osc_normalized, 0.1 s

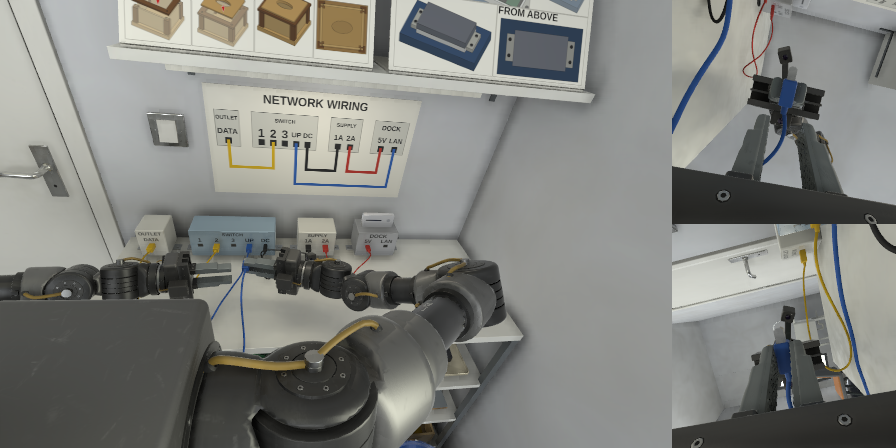R 529 -150 117, 25 97 -4, 0 -4 -100, 13. L 499 -100 120, 15 -99 -4, 0 -4 100, 27. Base. Camera -46 -238 654, 81 -15 -57, -11 -99 11

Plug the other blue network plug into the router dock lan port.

[0.000, 0.000, 0.000, 0.000, 0.000, 0.000, 1.00, 0.002, -0.016, -0.002, -0.003, 0.007, -0.007, 0.51, 0.000, 0.000, 0.000]
